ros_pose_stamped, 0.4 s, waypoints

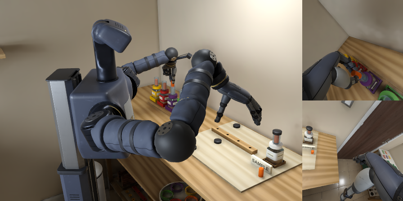R 487 -148 389, 0 0 -100, 100 0 0, 96, tips 15 -12 123, 21 106 124, 4 106 125, -13 107 122, -28 104 102. L 258 741 208, 2 4 -100, 19 -98 -4, 13, tips 16 -32 124, 24 -59 126, 6 -61 125, -10 -42 59, -22 -41 53. Base. Camera 323 -1098 857, -10 92 -39, 99 9 -5
right_pose: {position: {x: 0.4866, y: -0.1482, z: 0.3887}, orientation: {x: -0.707, y: -0.707, z: 0.000, w: 0.000}}
right_gripper: {position: 0.0960}
right_thumb: {thumb_x: 0.0149, thumb_y: -0.0120, thumb_z: 0.1231}
right_index: {index_x: 0.0211, index_y: 0.1056, index_z: 0.1242}
right_middle: {middle_x: 0.0040, middle_y: 0.1063, middle_z: 0.1253}
right_ring: {ring_x: -0.0125, ring_y: 0.1067, ring_z: 0.1216}
right_little: {little_x: -0.0281, little_y: 0.1044, little_z: 0.1022}
left_pose: {position: {x: 0.2578, y: 0.7415, z: 0.2080}, orientation: {x: -0.995, y: -0.093, z: -0.010, w: 0.019}}
left_gripper: {position: 0.0128}
left_thumb: {thumb_x: 0.0159, thumb_y: -0.0318, thumb_z: 0.1244}
left_index: {index_x: 0.0239, index_y: -0.0586, index_z: 0.1259}
left_middle: {middle_x: 0.0065, middle_y: -0.0607, middle_z: 0.1250}
left_ring: {ring_x: -0.0097, ring_y: -0.0419, ring_z: 0.0589}
left_little: {little_x: -0.0216, little_y: -0.0408, little_z: 0.0529}
base: {forward: 0.0000, left: 0.0000, turn_left: 0.000}

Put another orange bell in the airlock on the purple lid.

right_pose: {position: {x: 0.4864, y: -0.1486, z: 0.3889}, orientation: {x: -0.707, y: -0.707, z: 0.000, w: 0.000}}
left_pose: {position: {x: 0.2581, y: 0.7417, z: 0.1975}, orientation: {x: -0.995, y: -0.093, z: -0.010, w: 0.018}}
left_gripper: {position: 0.0000}
left_thumb: {thumb_x: 0.0162, thumb_y: -0.0380, thumb_z: 0.1230}
left_index: {index_x: 0.0232, index_y: -0.0550, index_z: 0.1248}
left_middle: {middle_x: 0.0057, middle_y: -0.0583, middle_z: 0.1240}
left_ring: {ring_x: -0.0097, ring_y: -0.0419, ring_z: 0.0591}
left_little: {little_x: -0.0213, little_y: -0.0408, little_z: 0.0529}
